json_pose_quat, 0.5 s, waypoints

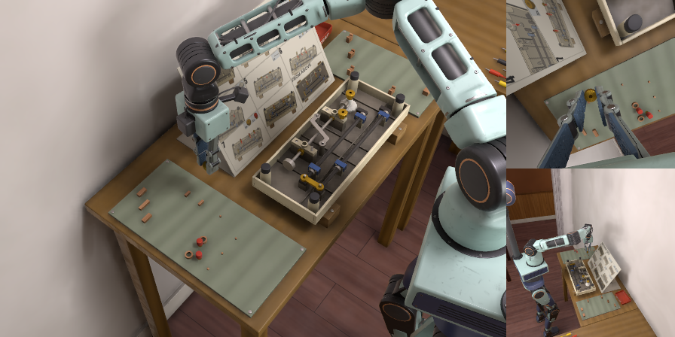R 565 -9 105, 1 0 -100, -90 44 -1, 20. Base. Camera 160 663 1093, 25 -56 -79, -92 -40 -1
{"arm": {"position": [0.565, -0.009, 0.105], "rotation": [0.005, -0.530, 0.848, -0.003], "gripper": 0.020}, "base": [0.000, 0.000, 0.000]}

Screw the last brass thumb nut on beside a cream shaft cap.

{"arm": {"position": [0.426, -0.112, 0.147], "rotation": [0.002, -0.753, 0.658, -0.001], "gripper": 0.000}}
